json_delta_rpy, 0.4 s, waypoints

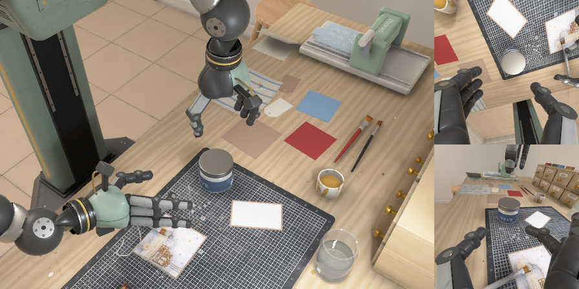R 519 -198 82, 26 93 -27, 96 -21 19, 65, tips 0 -44 143, 23 102 129, 0 39 140, -23 98 133. L 562 -51 169, -3 2 -100, -41 -91 -1, 84, tips 0 52 145, 23 -50 147, 0 -50 146, -23 -50 147. Camera 918 -558 772, -40 55 -74, 81 59 0

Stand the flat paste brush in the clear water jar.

{"right": {"position": {"x": 1.8, "y": -45.7, "z": 8.2}, "rotation": {"roll": -13.9, "pitch": -13.5, "yaw": 23.4}, "grip": 0.30, "thumb": {"thumb_x": 0.0, "thumb_y": 13.2, "thumb_z": -14.3}, "index": {"index_x": 0.0, "index_y": 0.1, "index_z": -0.1}, "middle": {"middle_x": 0.0, "middle_y": -16.9, "middle_z": -10.3}, "ring": {"ring_x": 0.0, "ring_y": 3.3, "ring_z": -3.3}}, "left": {"position": {"x": -0.5, "y": 25.7, "z": 22.9}, "rotation": {"roll": 0.1, "pitch": 0.1, "yaw": 0.0}, "thumb": {"thumb_x": 0.0, "thumb_y": -0.4, "thumb_z": 0.0}, "index": {"index_x": 0.0, "index_y": -0.4, "index_z": 0.0}, "middle": {"middle_x": 0.0, "middle_y": -0.2, "middle_z": 0.0}, "ring": {"ring_x": 0.0, "ring_y": 0.1, "ring_z": 0.1}}}
